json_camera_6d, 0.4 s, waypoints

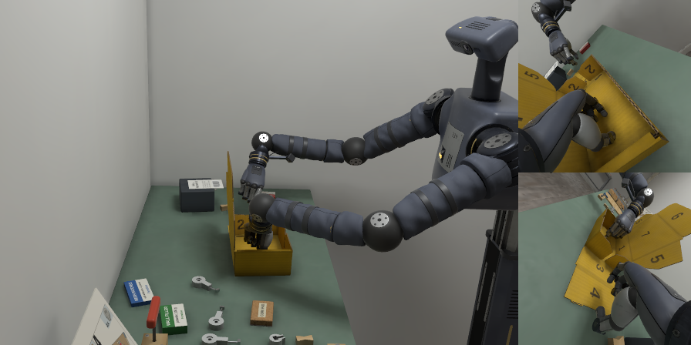R -22 112 1951, -22 95 23, -4 23 -97, 31, tips 16 15 108, 16 79 108, 6 43 75, -10 40 66, -22 40 60. L 7 235 1686, -9 93 35, 0 35 -94, 20, tips 15 -22 124, 16 -69 125, 7 -44 74, -10 -40 66, -22 -39 59. Base. Camera 1678, 4 -94 -35
{"right": {"position": [-0.022, 0.112, 1.951], "rotation": [0.974, 0.225, 0.013, -0.040, 0.229, -0.973], "gripper": 0.031, "thumb": [0.016, 0.015, 0.108], "index": [0.016, 0.079, 0.108], "middle": [0.006, 0.043, 0.075], "ring": [-0.010, 0.040, 0.066], "little": [-0.022, 0.040, 0.060]}, "left": {"position": [0.007, 0.235, 1.686], "rotation": [0.996, 0.083, 0.035, 0.004, 0.352, -0.936], "gripper": 0.020, "thumb": [0.015, -0.022, 0.124], "index": [0.016, -0.069, 0.125], "middle": [0.007, -0.044, 0.074], "ring": [-0.010, -0.040, 0.066], "little": [-0.022, -0.039, 0.059]}, "base": [0.000, 0.000, 0.000]}

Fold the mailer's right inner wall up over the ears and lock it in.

{"right": {"position": [-0.027, 0.138, 1.962], "rotation": [0.976, 0.219, 0.004, -0.048, 0.230, -0.972], "gripper": 0.031, "thumb": [0.016, 0.015, 0.108], "index": [0.016, 0.079, 0.109], "middle": [0.006, 0.044, 0.074], "ring": [-0.010, 0.040, 0.066], "little": [-0.021, 0.040, 0.060]}, "left": {"position": [0.006, 0.255, 1.693], "rotation": [0.997, 0.074, 0.029, 0.000, 0.368, -0.930], "gripper": 0.017, "thumb": [0.013, -0.029, 0.124], "index": [0.014, -0.077, 0.126], "middle": [0.007, -0.044, 0.074], "ring": [-0.010, -0.040, 0.066], "little": [-0.021, -0.039, 0.059]}, "base": [0.000, 0.000, 0.000]}
